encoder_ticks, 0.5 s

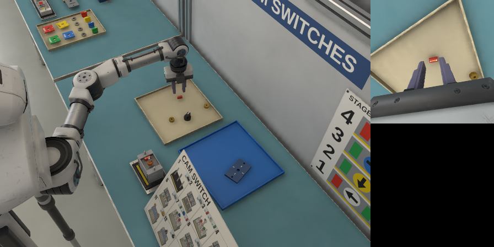R joints -71 92 85 68 -90 -96 99, 748 376 50, -1 0 -100, 99 -12 -1, 30. Torso joints 644. Base. Camera 402 -658 1153, 22 60 -77, 94 -34 0
1246,3095,3016,2823,1021,959,3179,30,644,0,0,2048

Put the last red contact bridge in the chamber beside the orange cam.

1245,3079,3023,2827,1036,973,3176,30,643,0,0,2048
